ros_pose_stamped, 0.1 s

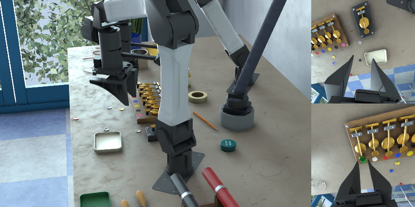R 374 -88 49, 6 4 -100, -56 83 0, 26. L 256 176 117, -1 -4 -100, -7 100 -4, 50. Camera -344 1312 705, 38 -82 -43, -91 -41 -3
right_pose: {position: {x: 0.3742, y: -0.0880, z: 0.0490}, orientation: {x: -0.294, y: 0.955, z: 0.009, w: 0.033}}
right_gripper: {position: 0.0260}
left_pose: {position: {x: 0.2556, y: 0.1759, z: 0.1171}, orientation: {x: 0.037, y: -0.999, z: 0.022, w: 0.006}}
left_gripper: {position: 0.0505}

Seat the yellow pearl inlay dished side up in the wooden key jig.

right_pose: {position: {x: 0.3701, y: -0.1004, z: 0.0607}, orientation: {x: -0.297, y: 0.954, z: 0.009, w: 0.038}}
left_pose: {position: {x: 0.2686, y: 0.1607, z: 0.1110}, orientation: {x: 0.023, y: -0.999, z: 0.026, w: -0.003}}
left_gripper: {position: 0.0265}
